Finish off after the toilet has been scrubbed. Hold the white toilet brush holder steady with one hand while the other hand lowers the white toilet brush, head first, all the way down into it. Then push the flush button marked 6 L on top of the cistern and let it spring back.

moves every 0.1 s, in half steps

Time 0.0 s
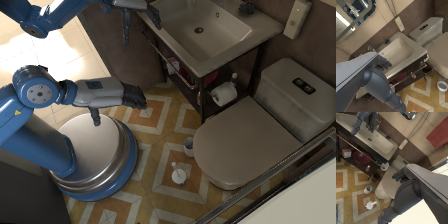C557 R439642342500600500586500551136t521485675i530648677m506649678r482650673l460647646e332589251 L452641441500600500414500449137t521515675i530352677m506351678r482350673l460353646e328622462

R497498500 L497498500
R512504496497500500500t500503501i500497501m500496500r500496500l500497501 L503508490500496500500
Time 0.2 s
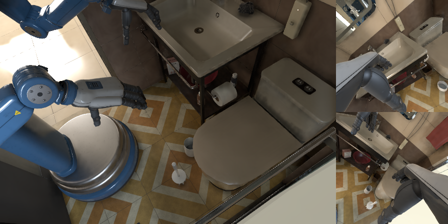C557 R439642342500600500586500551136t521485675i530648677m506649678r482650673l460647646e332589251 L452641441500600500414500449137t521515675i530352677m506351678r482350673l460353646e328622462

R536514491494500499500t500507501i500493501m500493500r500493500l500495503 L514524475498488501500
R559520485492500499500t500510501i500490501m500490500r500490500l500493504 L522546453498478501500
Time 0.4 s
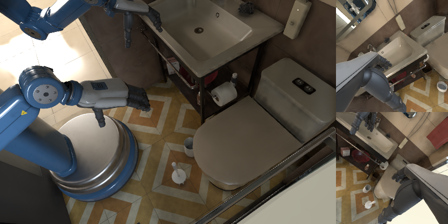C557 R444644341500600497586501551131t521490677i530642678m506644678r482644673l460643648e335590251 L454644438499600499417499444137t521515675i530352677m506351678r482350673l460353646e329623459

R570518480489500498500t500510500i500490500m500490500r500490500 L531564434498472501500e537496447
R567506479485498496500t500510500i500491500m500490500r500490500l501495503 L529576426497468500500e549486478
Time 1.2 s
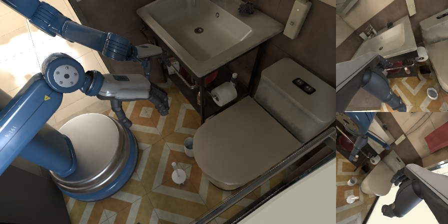C557 R464637334510597478586503551087t521514677i530623678m506623678r482622673l461624655e356595251 L464678408505600496446499416137t521516675i530351677m506351678r482350673l460353646e350615452

R528466494490500490500t500502500i500496500m500495500r500496500l500496500 L515562441497490492500e556472488
R524474495494500492500t500501500i500496500 L513544450495494494500e547474489
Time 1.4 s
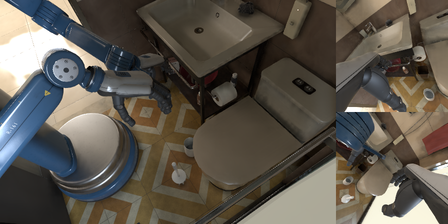C557 R467634333513596475586502551086t521513677i530621678m506619678r482620673l461622655e360595251 L466685402508600496449500414137t521516675i530351677m506351678r482350673l460353646e355613450

R518480497495500494500i500499500m500499500 L508532464496498495500e538478494
R510486497496500495500t501516499i500493499m500496499 L504516479e526484498
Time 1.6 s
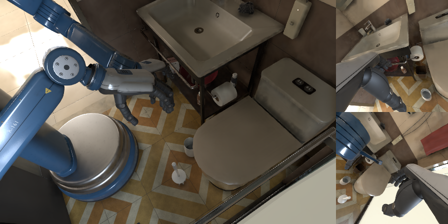C557 R469632333515595473586501551082t521515677i530619678m506618678r482619673l461621655e362595251 L467688399509599495449501414137t521516675i530351677m506351678r482350673l460353646e359610450

R503492500t500501500i500499500m500499500 L501506492e514492499
Rt500497500 L498498497497500500500e504496499
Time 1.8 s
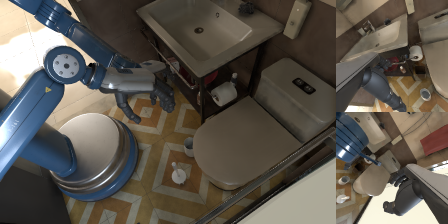C557 R470632333516595473586500551075t521521676i530617678m506617678r482619673l461621655e362595251 L467688398509599495449500414137t521516675i530351677m506351678r482350673l460353646e361610450

Ri500502500
Rm500501500
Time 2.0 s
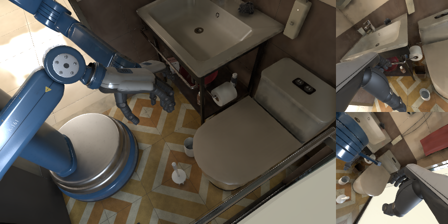C557 R469632333516595473586500551080t521516677i530618678m506617678r482619673l461621655e362595252 L467688398510599494449500414137t521516675i530351677m506351678r482350673l460353646e361609450

hold
Rt500499500
R496496501 L497496502
hold
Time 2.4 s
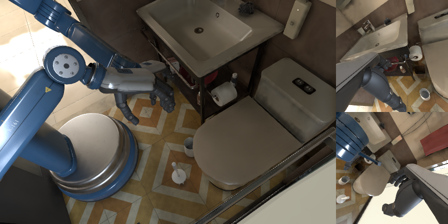C557 R469632332516595473586500551081t521515677i530618678m506618678r482619673l461621655e362595251 L467688398509599494449500414137t521516675i530351677m506351678r482350673l460353646e361610450

hold
hold
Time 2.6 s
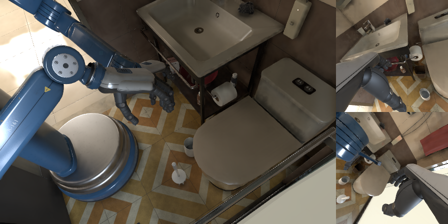C557 R469632333516595473586500551081t521515677i530618678m506618678r482619673l461621655e362595251 L467688399509599494449500414137t521516675i530351677m506351678r482350673l460353646e361610450

hold
R497504500 L497502500
R497512500e502514499 L497512500e502514496
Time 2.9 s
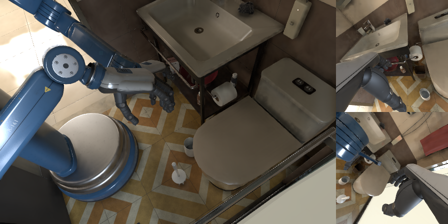C557 R469632332516595473586500551081t521515677i530618678m506618678r482619673l461621655e362595251 L467688398509599494449500414137t521516675i530351677m506351678r482350673l460353646e361610450

R497522500e503526498 L497522500e503526498
R498532501e506538498 L498532501e503538498
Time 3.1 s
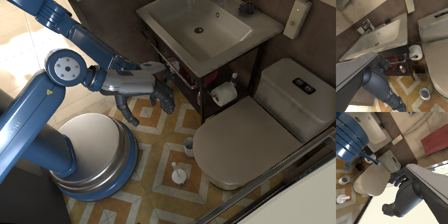C557 R469635332516595473586500551081t521515677i530618678m506618678r482619673l461621655e362598251 L467691398509599494449500414137t521516675i530351677m506351678r482350673l460353646e361612450

R498540501e503540500 L498538501e503540498
R497550502e498544501 L498550501e501544494
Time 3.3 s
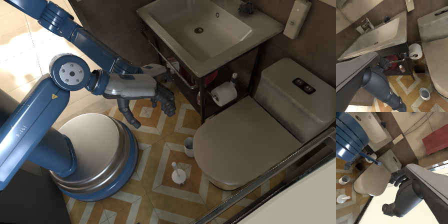C557 R469639332516595473586500551081t521515677i530618678m506618678r482619673l461621655e362602251 L467695398509599494449500414137t521516675i530351677m506351678r482350673l460353646e361616450

R496550501e496544501 L498552501e501544494
R497548500e498544501 L497548500e501542494
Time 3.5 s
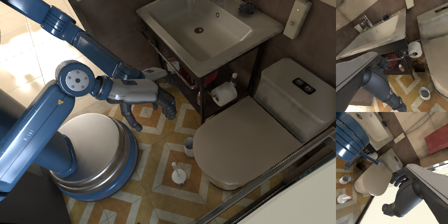C557 R469645333515595473586500551081t521515677i530618678m506618678r482619673l461621655e361606252 L467701399509599494449500414137t521516675i530351677m506351678r482350673l460353646e360621449

R498538501e502542499 L497538500e503542498
R498538501e503542500 L497538500e503542498
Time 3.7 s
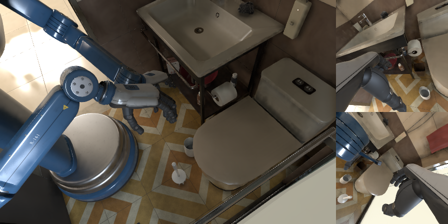C557 R469650332515595473586500551081t521515677i530618678m506618678r482619673l461621655e361611252 L467705398509599494449500414137t521516675i530351677m506351678r482350673l460353646e360625449

R498538501e502542499 L498540501e503542498
R497540500e502542499 L498540501e503542498
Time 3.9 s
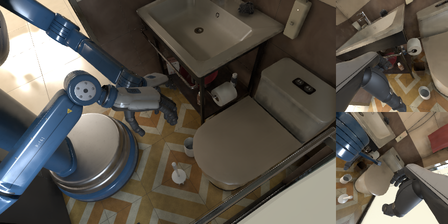C557 R469654333516595473586500551081t521515677i530618678m506618678r482619673l461621655e361615252 L467710399509599494449500414137t521516675i530351677m506351678r482350673l460353646e360630449

R498540501e502542499 L499540498e503542498
R498540501e503544500 L497540500e503542498
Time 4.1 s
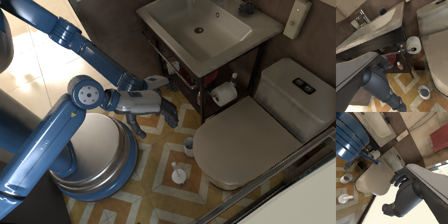C557 R469658333516595473586500551081t521515677i530618678m506618678r482619673l461621655e361620252 L467714398509599494449500414137t521516675i530351677m506351678r482350673l460353646e360634449

R498542501e503544500 L498542501e502542496
R497540500e502542499 L498540501e502542496
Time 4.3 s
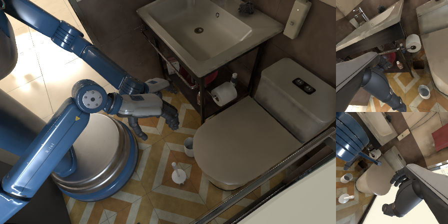C557 R469663333516595473586500551081t521515677i530618678m506618678r482619673l461621655e361624252 L467719399509599494449500414137t521516675i530351677m506351678r482350673l460353646e360639449

R497538500e502542499 L498538501e503542498
R498538501e502542499 L497538500e503542498
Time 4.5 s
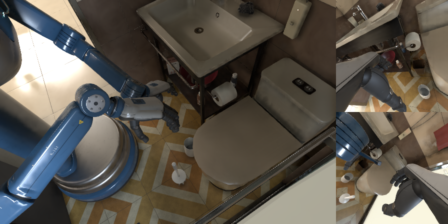C557 R469667332516595473586500551081t521515677i530618678m506618678r482619673l461621655e361628252 L467723399509599494449500414137t521516675i530351677m506351678r482350673l460353646e360643449

R498538501e503542500 L498538501e503542498
R498540501e502542499 L497540500e502542496
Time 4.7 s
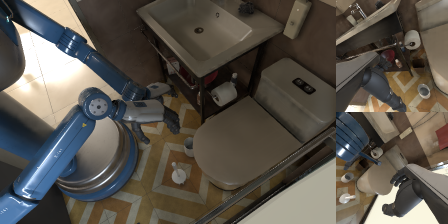C557 R469671333516595473586500551081t521515677i530618678m506618678r482619673l461621655e361633252 L467727399509599494449500414137t521516675i530351677m506351678r482350673l460353646e360647449

R497540500e500542500 L500542500e502542496
R497540500e500542500 L499542498e503542498
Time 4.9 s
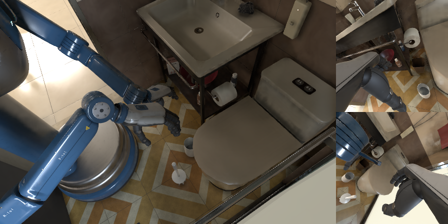C557 R469676332516595473586500551081t521515677i530618678m506618678r482619673l461621655e361637252 L467732398509599494449500414137t521516675i530351677m506351678r482350673l460353646e360652449

R498538501e502542499 L498538501e503542498
R498540501e503542500 L498538501e502542499
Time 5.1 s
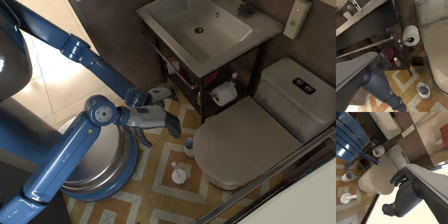C557 R469680332516595473586500551081t521515677i530618678m506618678r482619673l461621655e361641252 L467736398509599494449500414137t521516675i530351677m506351678r482350673l460353646e360656449

R498540501e502542499 L498538501e502542499
R497540500e502542499 L497540500e503542498
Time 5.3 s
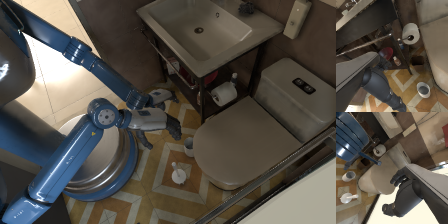C557 R469685332516595473586500551081t521515677i530618678m506618678r482619673l461621655e361646252 L467740399509599494449500414137t521516675i530351677m506351678r482350673l460353646e360660449

R498538501e502542499 L497538500e503542498
R498536501e502542499 L498538501e503542498
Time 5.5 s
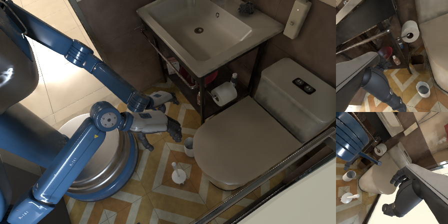C557 R469689332516595473586500551081t521515677i530618678m506618678r482619673l461621655e361650252 L467745398509599494449500414137t521516675i530351677m506351678r482350673l460353646e360665449

R498530501e506542498 L498530501e503540500
R497520500e506532498 L498520501e504532502
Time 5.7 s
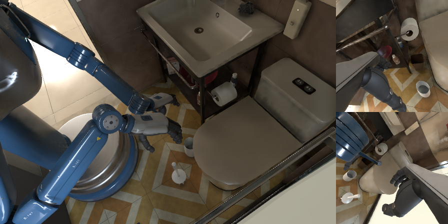C557 R469692333516595473586500551081t521515677i530618678m506618678r482619673l461621655e362654251 L467748398509599494449500414137t521516675i530351677m506351678r482350673l460353646e360669450

R497508500e504518499 L500508500e503516500
Re502504499
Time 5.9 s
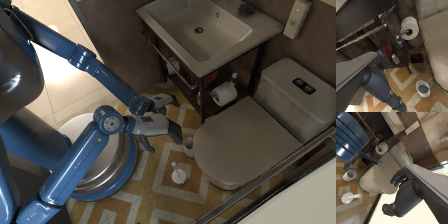C557 R469694332516595473586500551081t521515677i530618678m506618678r482619673l461621655e362657251 L467750399509599494449500414137t521516675i530351677m506351678r482350673l460353646e361671450

hold
hold
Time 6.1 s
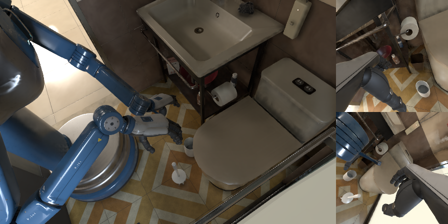C557 R469693332516595473586500551081t521515677i530618678m506618678r482619673l461621655e362656251 L467749398509599494449500414137t521516675i530351677m506351678r482350673l460353646e361671450

hold
hold
R498502501 L498502501
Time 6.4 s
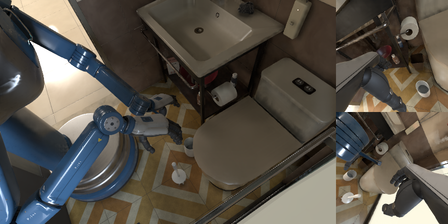C557 R469694332516595473586500551081t521515677i530618678m506618678r482619673l461621655e362656251 L467750398509599494449500414137t521516675i530351677m506351678r482350673l460353646e361671450

R498508501e502510499 L498508501e502510499
R498518501e502520499 L497518500e502522499
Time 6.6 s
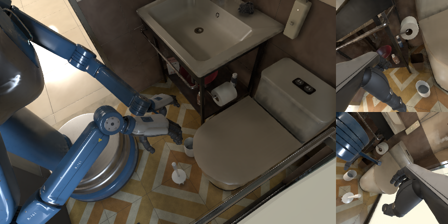C557 R469694333516595473586500551081t521515677i530618678m506618678r482619673l461621655e362657251 L467750399509599494449500414137t521516675i530351677m506351678r482350673l460353646e361672450

R498528501e502532499 L497528500e502532499
R498536501e500538500 L498536501e502538499
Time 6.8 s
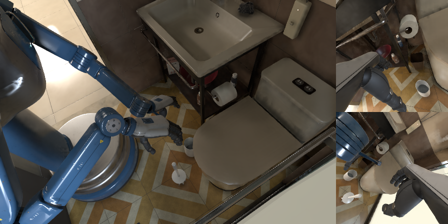C557 R469697333516595473586500551081t521515677i530618678m506618678r482619673l461621655e362660251 L467753398509599494449500414137t521516675i530351677m506351678r482350673l460353646e361675450

R497544500e498542501 L498546501e502542496
R497552500e496544501 L498554501e501544494
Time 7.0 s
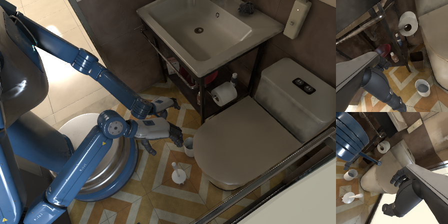C557 R469702333516595473586500551081t521515677i530618678m506618678r482619673l461621655e362665251 L467758399509599494449500414137t521516675i530351677m506351678r482350673l460353646e361679450

R498548501e497544500 L499548498e501544494
R498542501e500544500 L500540500e500544497
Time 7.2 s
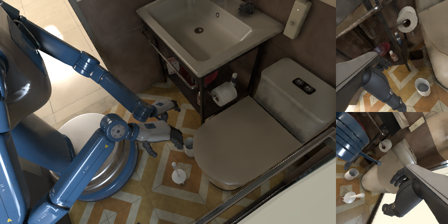C557 R469708333515595473586501551081t521515677i530618678m506618678r482619673l461621655e361669252 L467764399509599494449500414137t521516675i530351677m506351678r482350673l460353646e361684449

R498538501e502544499 L500536500e502542499
R498540501e500544500 L498542501e502542499
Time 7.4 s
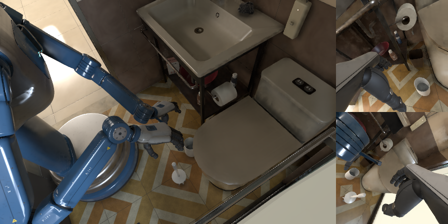C557 R469712333516595473586500551081t521515677i530618678m506618678r482619673l461621655e362674252 L467768399509599494449500414137t521516675i530351677m506351678r482350673l460353646e361688449

R500542500e500542500 L497544500e500542497
R500540500e500542500 L499540498e500542497
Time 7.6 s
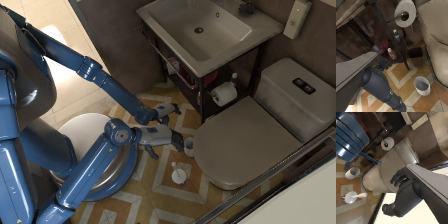C557 R469717333516595473586500551081t521515677i530618678m506618678r482619673l461621655e361678252 L467773399509599494449500414137t521516675i530351677m506351678r482350673l460353646e360692449

R497538500e502542499 L499538498e502542499
R497540500e502544499 L500540500e502542499
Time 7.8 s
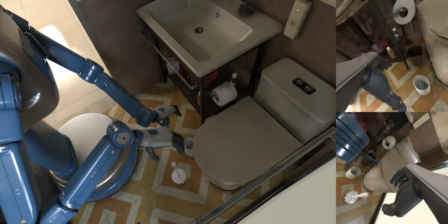C557 R469721333516595473586500551081t521515677i530618678m506618678r482619673l461621655e361682252 L467777398509599494449500414137t521516675i530351677m506351678r482350673l460353646e361697449

R498540501e502544499 L498540501e502544499
R498542501e500544500 L498542501e502544499
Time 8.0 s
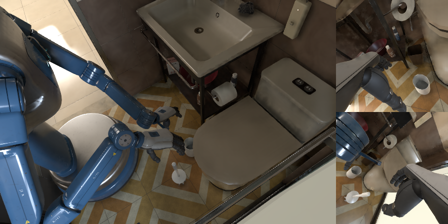C557 R469725332516595473586500551081t521515677i530618678m506618678r482619673l461621655e361687252 L467781399509599494449500414137t521516675i530351677m506351678r482350673l460353646e361701449

R498540501e502542499 L498540501e502542499
R498542501e500542500 L498542501e500542497
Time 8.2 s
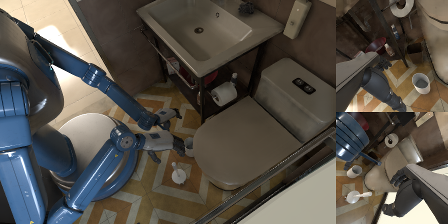C557 R469730333516595473586500551081t521515677i530618678m506618678r482619673l461621655e361691252 L467786399509599494449500414137t521516675i530351677m506351678r482350673l460353646e361706449

R500538500e502542499 L500538500e502542499
R498540501e500544500 L499540498e502542499
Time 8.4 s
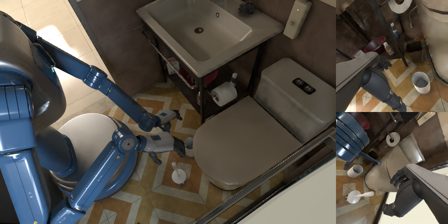C557 R469734333516595473586500551081t521515677i530618678m506618678r482619673l461621655e361696252 L467790399509599494449500414137t521516675i530351677m506351678r482350673l460353646e360710449

R498538501e502542499 L500538500e502542499
R498540501e500542500 L498540501e500542497
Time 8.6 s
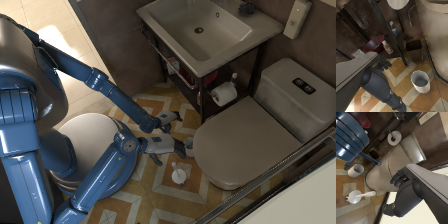C557 R469739333516595473586500551081t521515677i530618678m506618678r482619673l461621655e362700252 L467795398509599494449500414137t521516675i530351677m506351678r482350673l460353646e361715449

R499538498e502540499 L500538500e502542499
R499540498e500542500 L499542498e502542499
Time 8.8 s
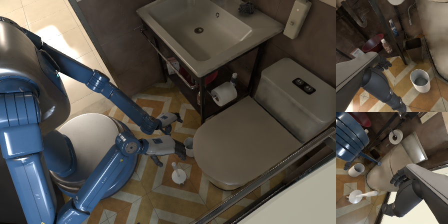C557 R469743333516595473586500551081t521515677i530618678m506618678r482619673l461621655e362704252 L467799399509599494449500414137t521516675i530351677m506351678r482350673l460353646e360719449

R498538501e500542500 L500540500e502542499
R498540501e500542500 L498540501e502542499
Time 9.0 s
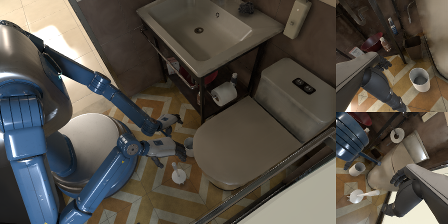C557 R469747333516595473586500551081t521515677i530618678m506618678r482619673l461621655e361709252 L467803398509599494449500414137t521516675i530351677m506351678r482350673l460353646e361723449

R498538501e502542499 L498536501e502542499
R500534500e503542498 L500534500e501542502
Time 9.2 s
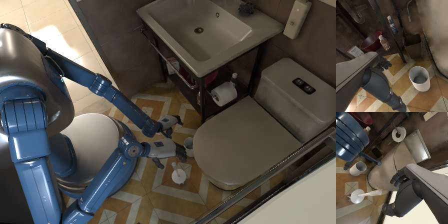C557 R469752333516595473586500551081t521515677i530618678m506618678r482619673l461621655e362713252 L467808399509599494449500414137t521516675i530351677m506351678r482350673l460353646e361727449

R500524500e506538498 L500524500e502540503
R498514501e505526496 L500514500e501526502
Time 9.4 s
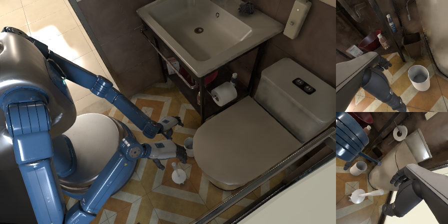C557 R469755333516595473586500551081t521515677i530618678m506618678r482619673l461621655e362717251 L467811398509599494449500414137t521516675i530351677m506351678r482350673l460353646e361732450

L498504501e502510499
hold
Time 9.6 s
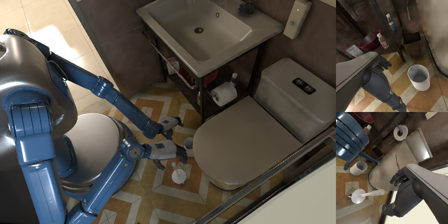C557 R469755333516595473586500551081t521515677i530618678m506618678r482619673l461621655e363718251 L467811398509599494449500414137t521516675i530351677m506351678r482350673l460353646e361733450

hold
hold
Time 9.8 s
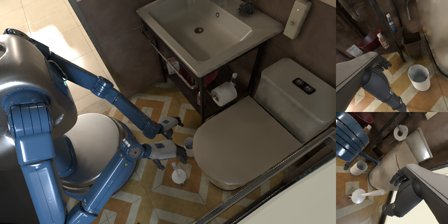C557 R469755333516595473586500551081t521515677i530618678m506618678r482619673l461621655e363718251 L467811399509599494449500414137t521516675i530351677m506351678r482350673l460353646e361733450

hold
R506518501499494498500t500502500i500498500m500498500r500498500l500497500 L504510502495504494500t500498501i500502501m500502500r500502500l500501501e502496519
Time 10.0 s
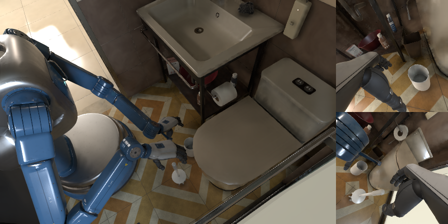C557 R469755333516595473586500551081t521515677i530618678m506618678r482619673l461621655e363718251 L467811398510599494449500414137t521515675i530351677m506351678r482350673l460353646e361733450

R511538504499490498500t500505500i500495500m500495500r500495500l500494500 L510524503489506486500t500495501i500505501m500506500r500506500l500504502e503494540
R511562504499492498500t500505500i500495500r500495500l500494500 L516538508484510479500t500492501i500508501m500509500r500509500l500506503e501494554
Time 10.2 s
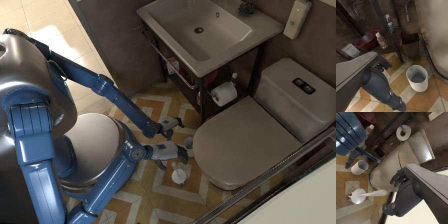C557 R471760333517595473584501555075t521518677i530614678m506615678r482615673l461616655e363718251 L468815399515598490447499415133t522512676i530359679m506355678r482355673l460356647e361732454

R507572502502494499500t500505500i500495500m500495500r500495500l500494500 L522542506481512474500t500493501i500508500m500510500r500510500l500507503e495496556
R501572502502496499500t500504500i500495500m500495500r500495500l500494500 L523546508478514474500t500494500i500503498m500505500r500505500e486500548
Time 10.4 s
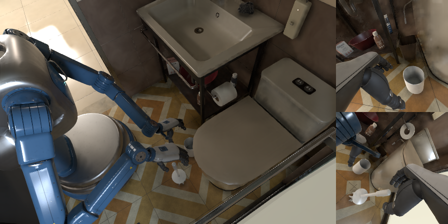C557 R472768333517595473583501556070t521521677i530612678m506612678r482613673l461613655e362719252 L471819399523596482443499418122t522507677i530365680m506362678r482361673l460361650e361732459

R498562501t500504500i500495500m500495500r500495500l500494500 L524548505477514472500t500495500m500504500r500504500l500502501e478506534
R498546501t500504500i500495500m500495500r500495500l500494500 L525550504477514472500i500497499l500501501e474512519
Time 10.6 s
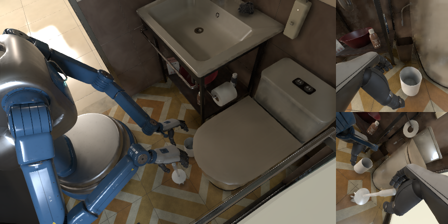C557 R472775333517595473583501556064t521523677i530608678m506608678r482609673l461609655e360720253 L474824398530592474439497421118t522503677i530365678m506363678r482363673l460361650e359732463

R499534498t500504500i500495500m500495500r500495500l500494500 L527552500478512471500i500499500m500501500r500502500e479514506
R498516501t500504500i500495500m500495500r500495500l500494500 L534552495478512471500i500501500m500501500e488512487
